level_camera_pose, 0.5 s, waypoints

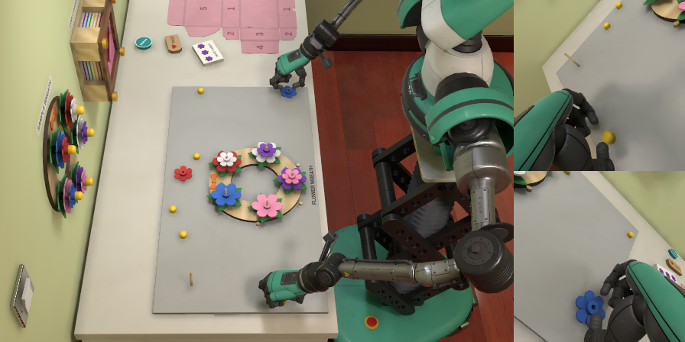R 129 1466 1548, -1 100 0, -99 -1 -16, 16, tips 17 25 107, 17 68 108, 6 43 74, -10 40 66, -21 39 60. L 95 1461 819, 0 100 0, 97 0 -24, 16, tips 17 -25 106, 17 -68 108, 7 -44 74, -10 -41 66, -21 -39 59. Base. Camera 1491, 2 77 64, 100 -2 0
R532866637499600500401499484016t500500500i500500500m500500500r500500500l500500500 L524865455500600500597500476016t500500500i500500500m500500500r500500500l500500500 B500500500

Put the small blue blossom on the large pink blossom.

R533870636499600501401499484007t500505500i501493500
